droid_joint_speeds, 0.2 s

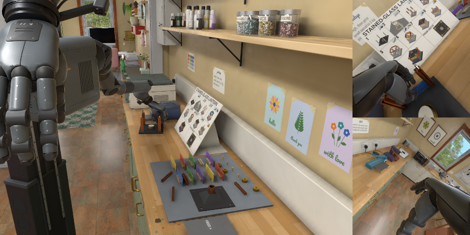R joints 62 114 -44 97 -100 91 -117, 479 -499 530, -1 0 -100, 50 -87 0, 96, tips 17 -13 122, 29 106 123, 6 107 125, -18 107 121. L joints -26 44 60 48 85 -64 -74, 92 790 61, 9 3 -100, -95 -28 -9, 17, tips 17 -30 124, 25 -63 125, 6 -63 124, -13 -40 66. Torso joints 848. Base. Camera 740 -762 660, -31 89 -32, 94 33 0

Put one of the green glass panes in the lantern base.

[0.00, -0.01, 0.00, 0.00, 0.00, 0.00, 0.00, 0.00, 0.000, 0.000, 0.000, 0.000, 0.000, 0.000, 0.000, 0.000, 0.000, 0.000, 0.000, 0.000, -0.38, -0.17, 0.12, 0.86, -0.04, -0.14, 0.59, 0.82, 0.000, 0.000, 0.000, 0.000, 0.000, 0.000, 0.000, 0.000, 0.000, 0.000, 0.000, 0.000, 0.000, 0.000, 0.000, 0.00]
